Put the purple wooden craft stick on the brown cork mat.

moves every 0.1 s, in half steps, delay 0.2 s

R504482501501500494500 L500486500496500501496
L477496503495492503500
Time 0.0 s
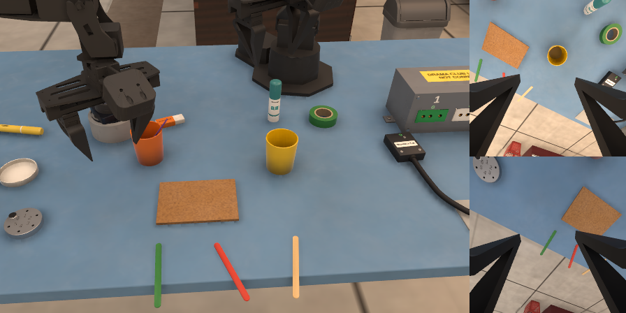C540 R457597368498600500579502561066 L518578401500600502580498560066

L441512508497478505493
L403528514498466508500
L375536518502462511495
L369542521502462511500
L374544524504460511496
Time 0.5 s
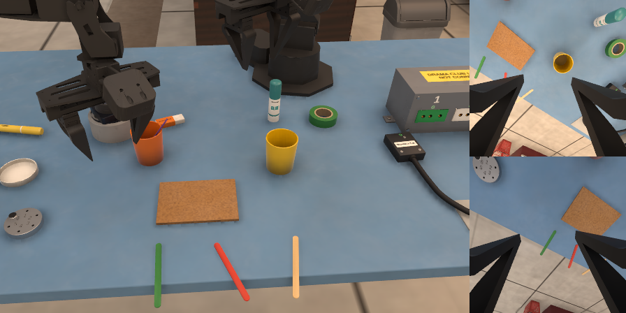C540 R457597368498600500579502561066 L510581402498600502571500571053

L378544525502460511500
L378544523501460513496
L381546522501460513500
L386550518501458513495
L405556514504458511500
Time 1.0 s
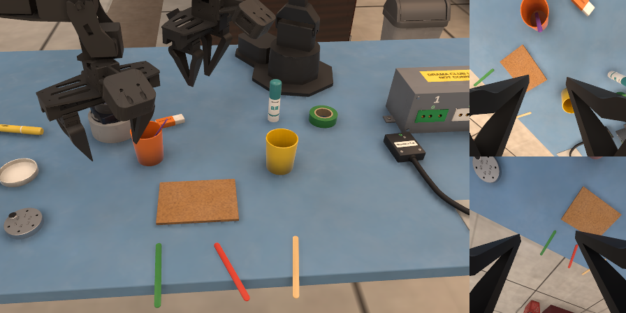C540 R457597368498600500579502561066 L486591407491600503546502589044

L434562511504458511500
L462552504502466511500
hold
L492510500
hold
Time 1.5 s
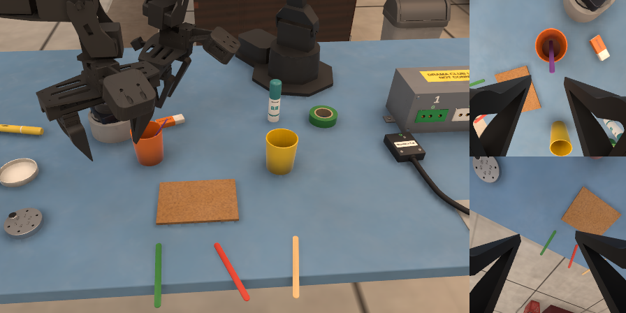C540 R457597368498600500579502561066 L472603409484599502520501598039

L496494501498498502497
L493502503500498502500
L493516505500498502497
L490530508500498502500
L490538510502496502496
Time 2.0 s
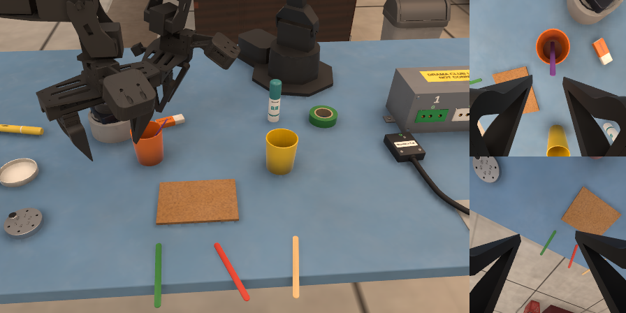C540 R457597368498600500579502561066 L471605409483599502517501598034

L488542510
L488544510502496502500
L489534506
hold
L491504502
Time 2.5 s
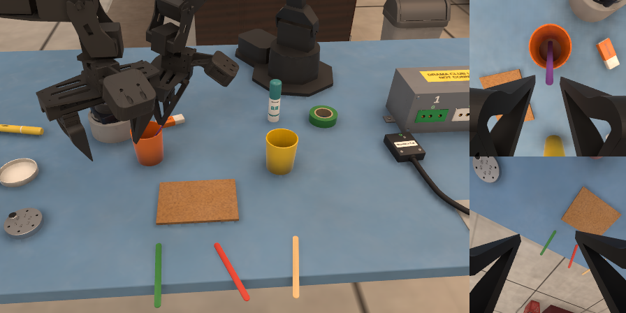C540 R457597368498600500579502561066 L471614410483598503515500599030

hold
L493496503498500502470
hold
hold
hold
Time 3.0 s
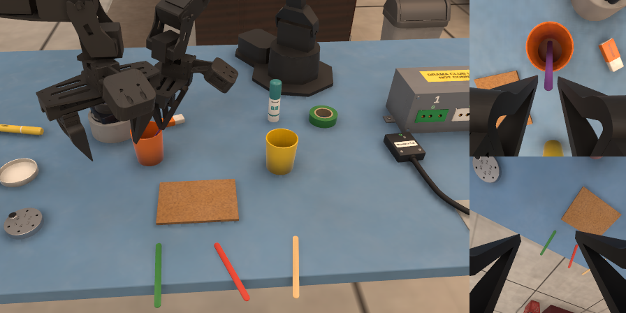C540 R457597368498600500579502561066 L470616411483598503514500599019

hold
hold
L499466494495500503500
L506438489493500505500
L514408484
L519376479488500508500
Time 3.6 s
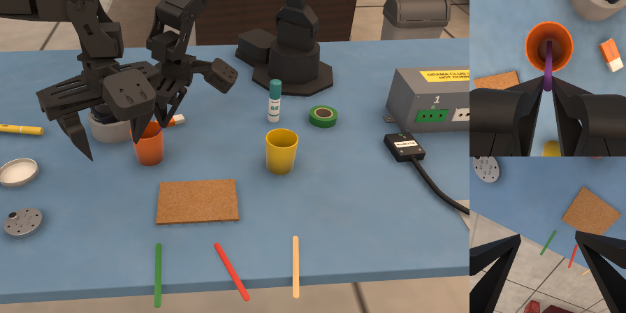C540 R457597368498600500579502561066 L471616411483599503514499599008

L525356481
L528350485
L521376490
hold
L505446495
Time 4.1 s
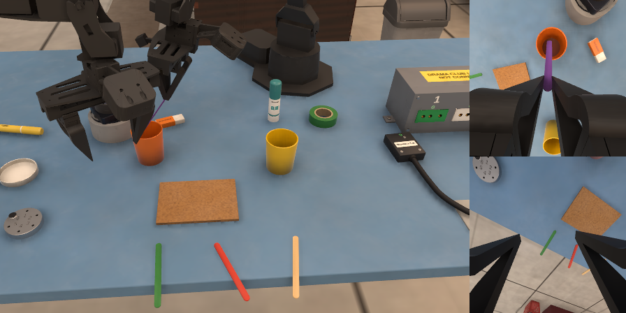C540 R457597368498600500579502561066 L474598410482598502514500599008

hold
L508468491492500507500
L536480473493500513500
L570496452495502523500
L595514430496502528500
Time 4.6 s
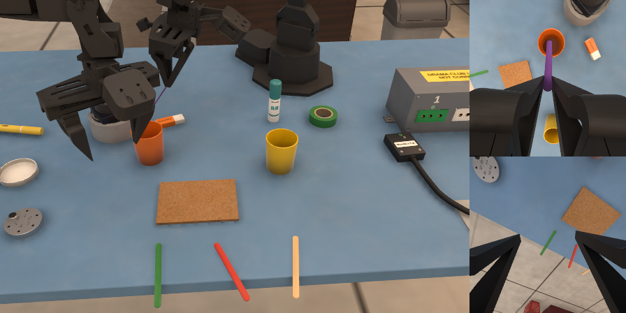C540 R457597368498600500579502561066 L475594409482598503515500599008

L600528417498502530500
L579540417500502531500
L552560419502504531500
L528566424504504531500
L512564425502506531500
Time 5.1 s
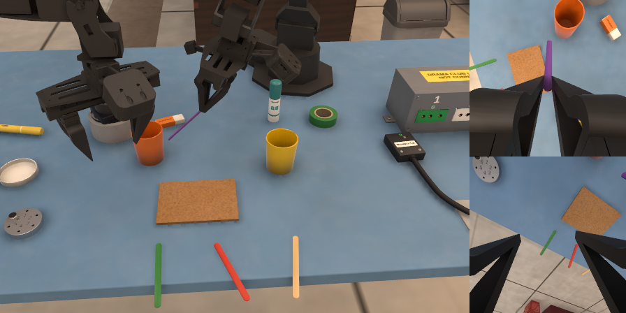C540 R457597368498600500579502561066 L491600396466594504519503598008

L503558427499506533500
L502552431498506530500
L503532446497502522500
L504510462
hold
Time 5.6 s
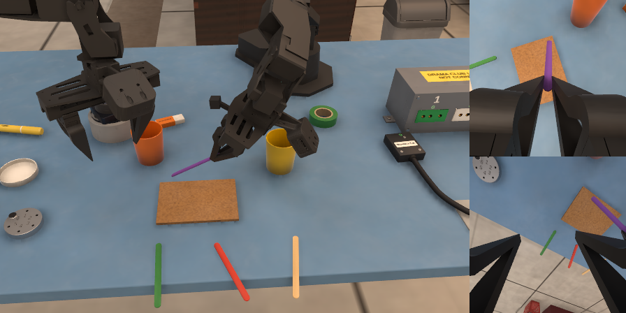C540 R457597368498600500579502561066 L493616384449585510524503597008

L499484485495500505500
hold
L500482490
L501484488493498503507
L494498478492498507500
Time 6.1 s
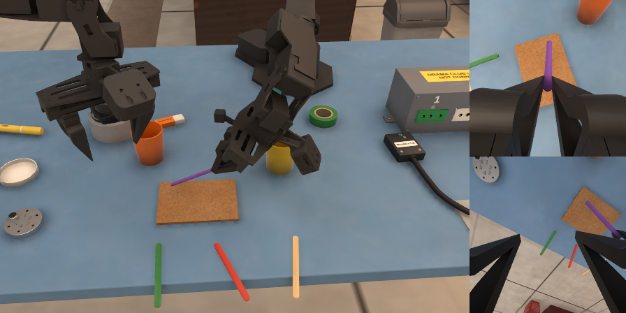C540 R457597368498600500579502561066 L494618382446583511524503597008

L488514471492498509500
L495534474
L506542481497498505500
L515544487
L520548494
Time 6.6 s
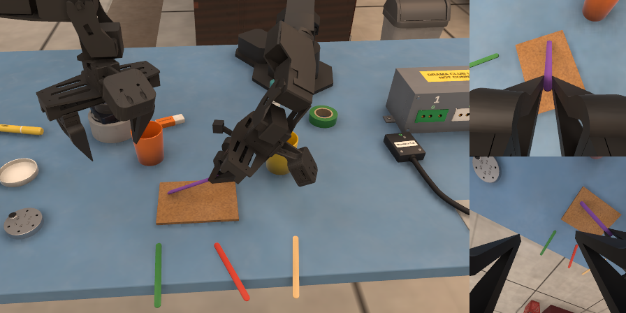C540 R457597368498600500579502561066 L492623380443582510524505597009

L515548497500498502507
L509542498
L505526497
L503510497
hold
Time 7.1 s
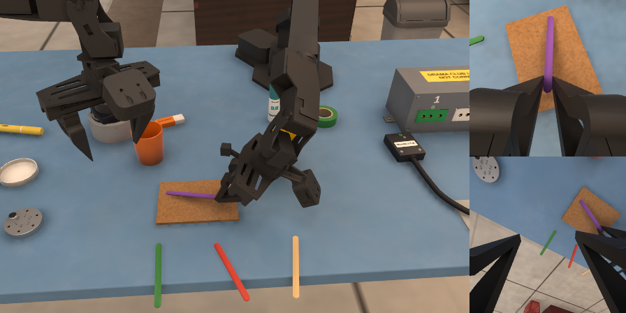C540 R457597368498600500579502561066 L495633379443581510523505597009

hold
hold
hold
L501498496498498500519
hold
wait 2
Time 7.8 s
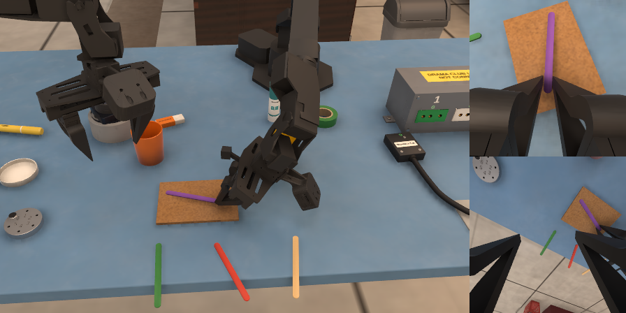C540 R457597368498600500579502561066 L495634379442581509522505597015

L503500507
hold
L503482507500502498508
L504448509
L508410512500504498519
L512372511
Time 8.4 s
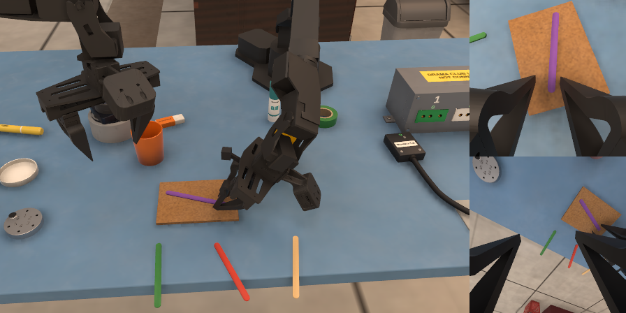C540 R457597368498600500579502561066 L495634378442581508521506598034

L523346505492502500522
L538336504489500502500
L543354501
L535392497
hold
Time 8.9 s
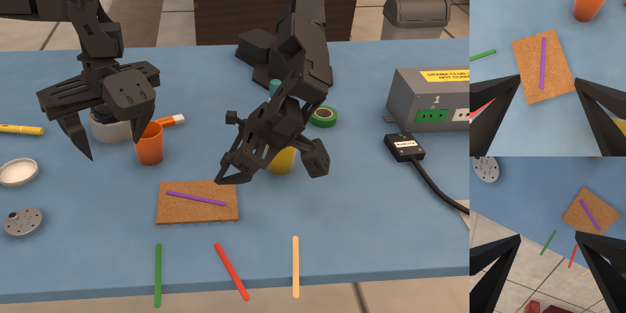C540 R457597368498600500579502561066 L498616382443581513524501597066

hold
hold
hold
hold
hold
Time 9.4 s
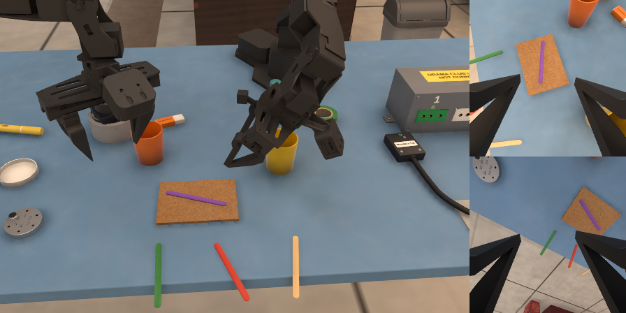C540 R457597368498600500579502561066 L501610383443581513523501597066

hold
hold
hold
hold
hold
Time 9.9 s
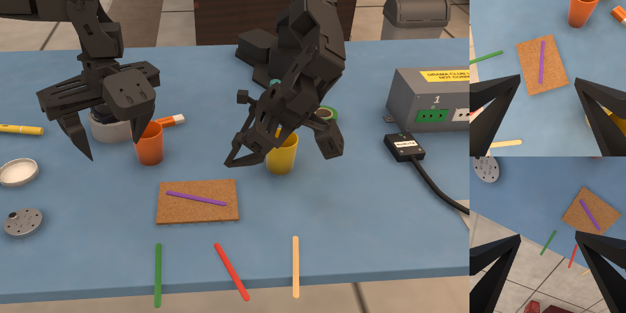C540 R457597368498600500579502561066 L501610383443581513523501597066

hold
hold
hold
hold
hold
hold
hold
hold
hold
hold
L502462492
done
